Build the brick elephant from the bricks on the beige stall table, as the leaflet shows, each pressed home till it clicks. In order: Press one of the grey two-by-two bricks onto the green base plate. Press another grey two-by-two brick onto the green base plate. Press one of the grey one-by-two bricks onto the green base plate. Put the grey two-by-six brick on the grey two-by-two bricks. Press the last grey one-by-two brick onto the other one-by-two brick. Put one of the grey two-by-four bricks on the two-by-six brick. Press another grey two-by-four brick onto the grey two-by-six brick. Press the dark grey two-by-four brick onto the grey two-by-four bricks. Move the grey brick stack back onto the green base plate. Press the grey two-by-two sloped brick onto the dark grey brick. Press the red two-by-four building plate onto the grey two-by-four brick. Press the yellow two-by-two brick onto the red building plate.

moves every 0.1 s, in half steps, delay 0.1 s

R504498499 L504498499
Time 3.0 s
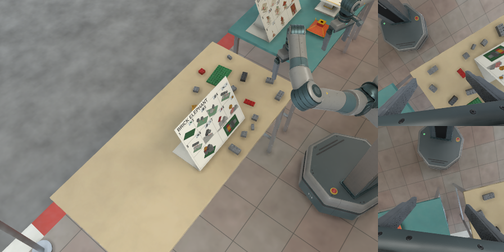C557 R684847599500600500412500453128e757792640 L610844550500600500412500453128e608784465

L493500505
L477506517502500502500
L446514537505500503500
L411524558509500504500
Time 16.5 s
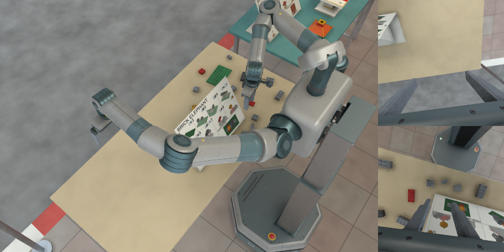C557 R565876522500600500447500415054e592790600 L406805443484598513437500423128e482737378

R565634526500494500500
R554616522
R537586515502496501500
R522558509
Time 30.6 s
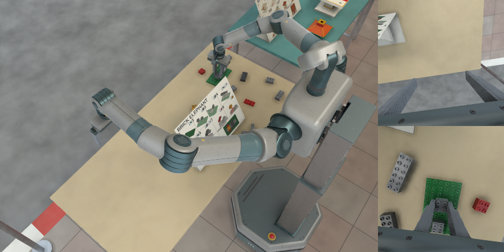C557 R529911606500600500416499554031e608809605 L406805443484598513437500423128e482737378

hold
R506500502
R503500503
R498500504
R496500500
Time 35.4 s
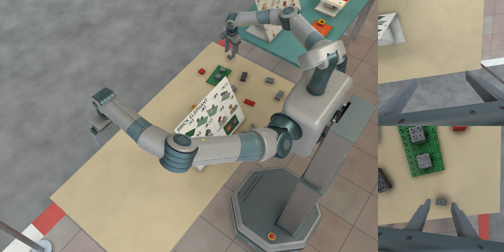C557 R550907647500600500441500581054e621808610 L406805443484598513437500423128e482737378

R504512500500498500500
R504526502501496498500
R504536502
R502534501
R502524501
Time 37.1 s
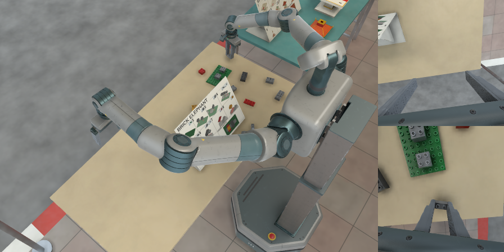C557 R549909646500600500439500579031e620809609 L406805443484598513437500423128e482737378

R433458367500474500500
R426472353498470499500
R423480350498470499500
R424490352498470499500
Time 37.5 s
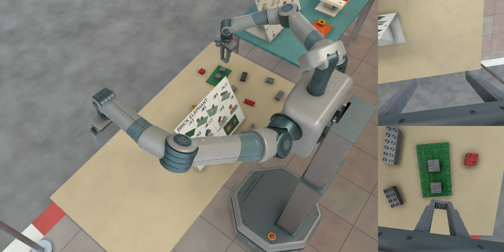C557 R539901626500600501429499570031e617803610 L406805443484598513437500423128e482737378

R428502363498472499500
R442522388499476502500
R458542418499482502500
R478548452
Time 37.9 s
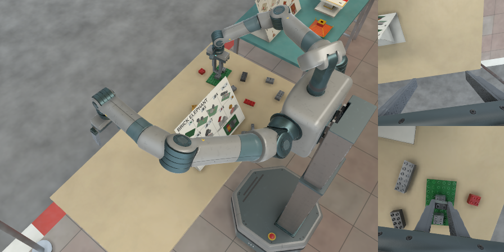C557 R526901603501600501418500557031e606803606 L406805443484598513437500423128e482737378

R492544477
R500528494
R503512499500500500500
hold
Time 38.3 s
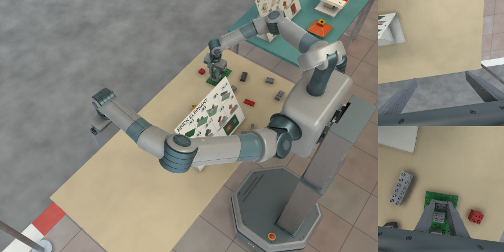C557 R523909597500600500416500554031e602808603 L406805443484598513437500423128e483737378

hold
R502506501
R502512501
R502514501
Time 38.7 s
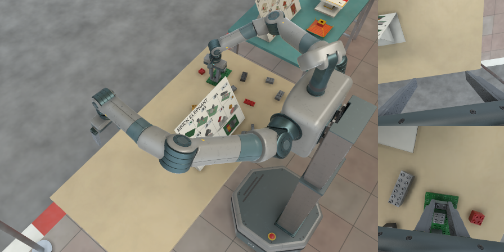C557 R523909597500600500416500554031e602808603 L406805443484598513437500423128e483737378

R502512501
R503506499
R505502498
R506502500
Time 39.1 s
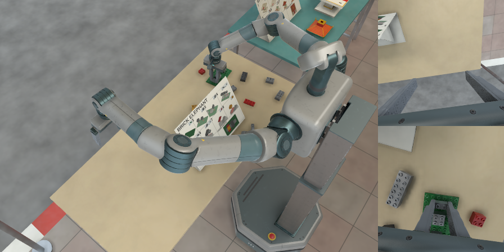C557 R523911597500600500416500554031e601810603 L406805443484598513437500423128e483737378

R507502505
R502502505
R498502504
R499502497
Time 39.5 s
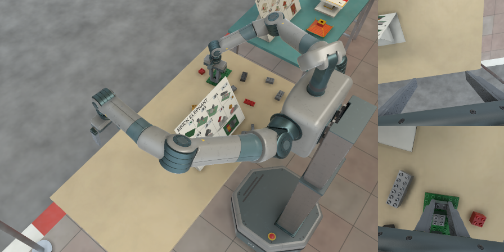C557 R523911598500600500416500554031e602810603 L406805443484598513437500423128e482737378

R502500494
R504502495
R504504500
R504512502
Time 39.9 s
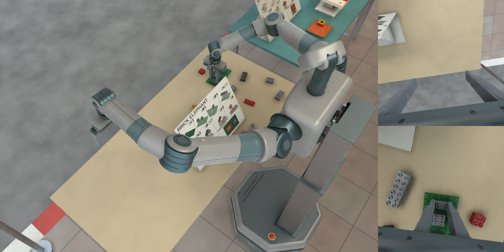C557 R523912597500600501416500554031e601810603 L406805443484598513437500423128e482737378

R504522502
R504522502
hold
R504510502
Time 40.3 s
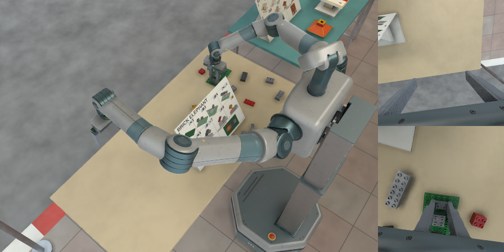C557 R523912597500600500416500554031e601811602 L406804442484598513437500423128e482737378

R504502502
hold
hold
hold
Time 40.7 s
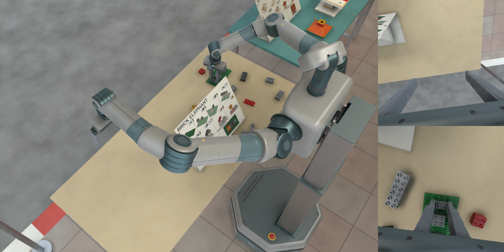C557 R523912597500600500416500554031e601811602 L406805443484598513437500423128e482737378

hold
hold
hold
R504500502500500500515
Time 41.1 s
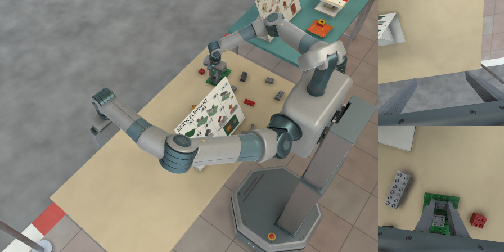C557 R523912597500600500416500554031e601810602 L406805443484598513437500423128e482737378

hold
hold
R503498499
R503488499
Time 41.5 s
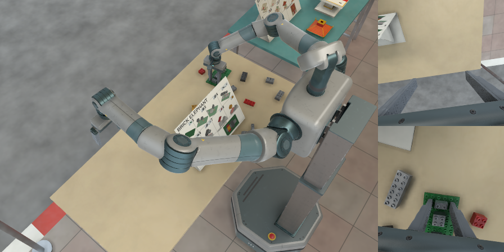C557 R523913598500600500416500554046e601811602 L406805443484598513437500423128e482737378

R503470499
R502448501e500468506
R502432501
R504438500
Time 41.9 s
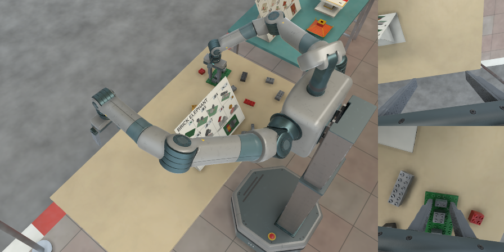C557 R523908598500600500416500554046e602808603 L406805443484598513437500423128e483737378

R504460500
hold
hold
hold
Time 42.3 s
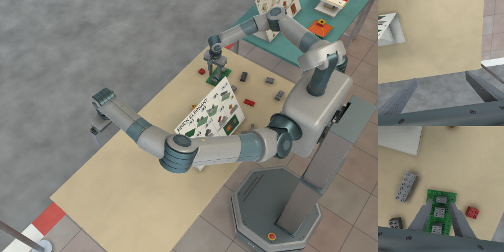C557 R523901597500600500416500554046e603803604 L406805443484598513437500423128e482737378

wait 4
R504498502
hold
hold
R504496500 L504494500
R504486500e496488498 L504484500e496488509
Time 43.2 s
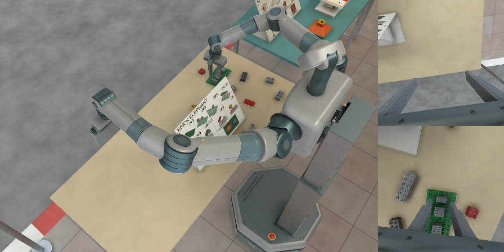C557 R523901598500600500416500554046e603803604 L406805443484598513437500423128e482737378

R503470499e496472498 L504466500e496472509
R502450501e496456498 L504448500e496456509
R503436499e496448498 L504434500e495446511
R504434500e496444498 L504432500e495444511
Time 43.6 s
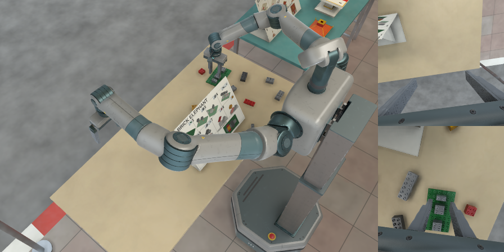C557 R523896598500600500416500554046e603799605 L406799443484598513437500423128e483733378

R504438500e496446498 L504436502e495444511
R504444500e494448498 L504444502e495446511
R503446499e494452498 L504446502e496448509
R503448499e494452498 L504448500e496448509
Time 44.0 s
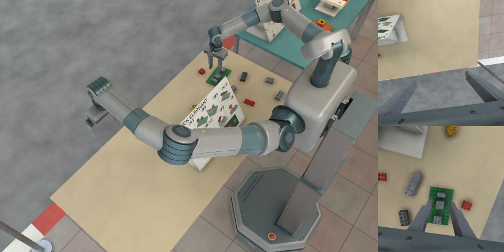C557 R524886598500600500416500554046e603790605 L406789443484598513437500423128e483724378

R503446499e494452498 L504446500e496450509
R503450499e494454498 L504448500e494452509
R502448501e494452498 L504448500e494450509
R504452502e495454496 L504450500e494450509
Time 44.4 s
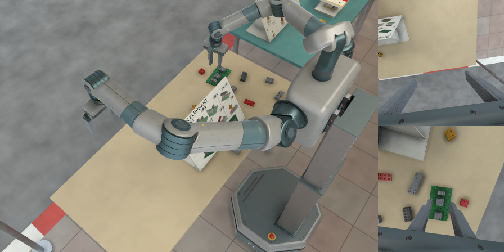C557 R523878597500600500416500554046e603781605 L406781443484598513437500423128e483715378

R502460501e493458495 L504458500e493452508
R504474500e495474496 L504472500
Re495490496
hold
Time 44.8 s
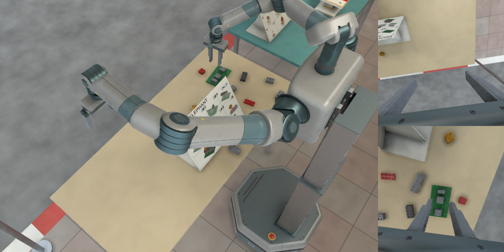C557 R524872597500600500416500554046e603774605 L406775443484598513437500423128e483707378

hold
hold
hold
R505500498500510500500
R506504496500522500500
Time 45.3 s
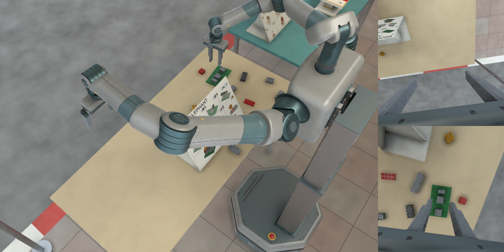C557 R524872598500600500416500554046e603774605 L406775443484598513437500423128e482707378

R512512492500544500500
R516518487500562500500
R519522484499576502500
R520524482499582502508
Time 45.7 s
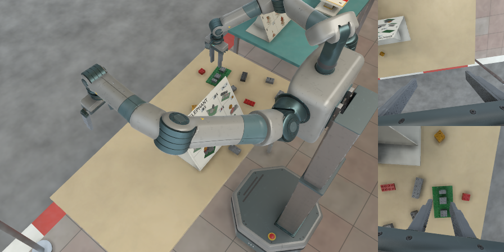C557 R525874596501600500432500573046e604775605 L406775443484598513437500423128e482707378

R520524482499586502500e506516500
R520526482500586500500
R521526480500586500500
R521526480500586500500
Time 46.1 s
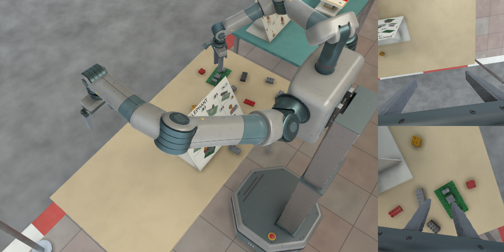C557 R528878593500600500474500597054e606777605 L406775443484598513437500423128e482707378

R521524480500588500500
R522524483500588500500
R522524483500588500500
R522526483500586500500
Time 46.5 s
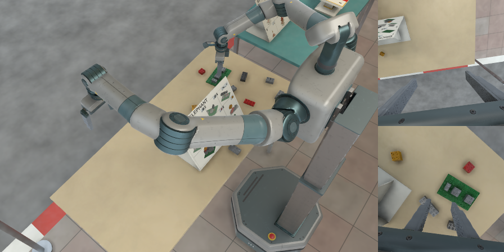C557 R531883590500600500524500597054e608781605 L406775443484598513437500423128e483707378

R520526482500586500500
R520526482500586500500e506522496
R520526482500586500500e506522496
R520524482500586500500e506522496
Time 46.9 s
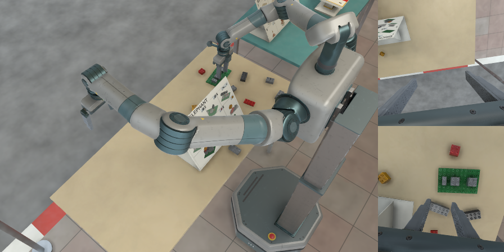C557 R534887587500600500567500574054e610785605 L406775443484598513437500423128e482707378

R521526480500586500500e509526495
R521526480500588500500
R520526482502588501500
R522526483500588500500
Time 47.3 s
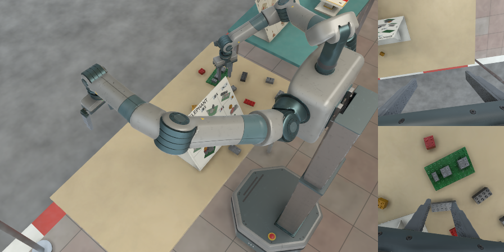C557 R537892584500600500594500534054e612789604 L406775443484598513437500423128e482707378

R520524482500586500500
R523524481500586500500
R520526482500586500500
R522526483500586500500e512530492
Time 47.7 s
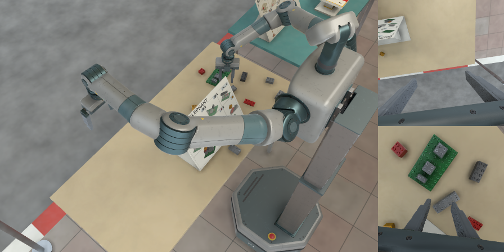C557 R540896581500600500599499485054e614794603 L406775443484598513437500423128e482707378

R520526482500586500500e510530491
R520528482500584500500e510530491
R518530483500574500500
R516530487500562500500
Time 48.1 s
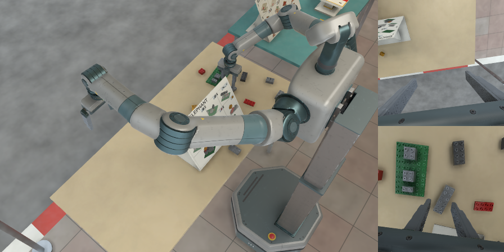C557 R543901578501600500580499440054e617799602 L406775443484598513437500423128e482707378

R510528491500544500500
R507524494500528500500
R503516497
hold
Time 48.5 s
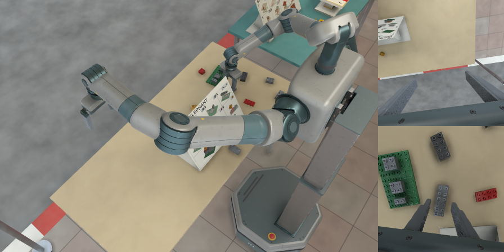C557 R544906577501600500563499422054e618804601 L406775443484598513437500423128e482707378

hold
hold
R504514502501500503500
R504528502
R504540502
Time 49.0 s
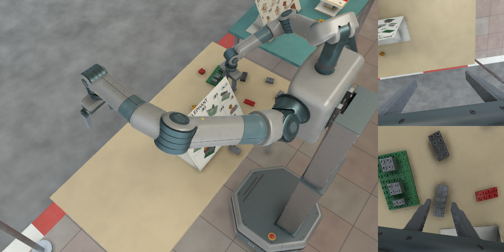C557 R544907577500600500562499421054e618805600 L406775443484598513437500423128e482707378

R504538502502502501500
R502528501
R502516501
hold
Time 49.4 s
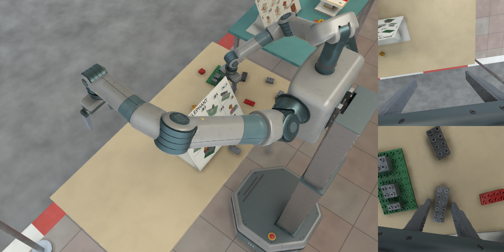C557 R544913577500600500561500421054e618808598 L406775443484598513437500423128e482707378

R503502499500500500460
R503500499500500500460
R503500499500500500460
R504500502500500500469
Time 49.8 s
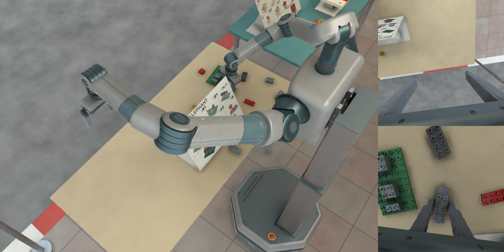C557 R544914577500600501561501421031e618809598 L406775443484598513437500423128e482707378

R504496502
R504482502
R501466507500498500500
R493444527499492502500e499462519
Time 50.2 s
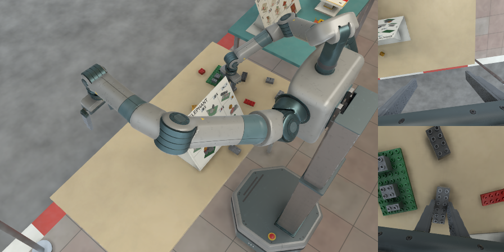C557 R544913577500600501561501421031e618808598 L406775443484598513437500423128e482707378

R484434556499484502500
R472438595500474500500
R464450619500466500500
R460466630500464500500
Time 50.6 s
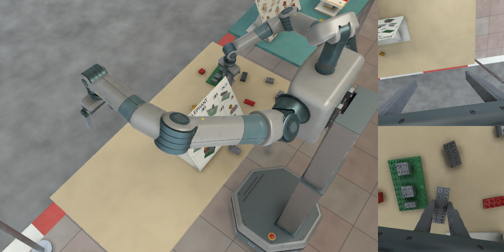C557 R541903587500600500569500427031e618802601 L406775443484598513437500423128e482707378

R461480629500464500500
R466496609502470501500
R475510587502476501500
R485522552504484502500
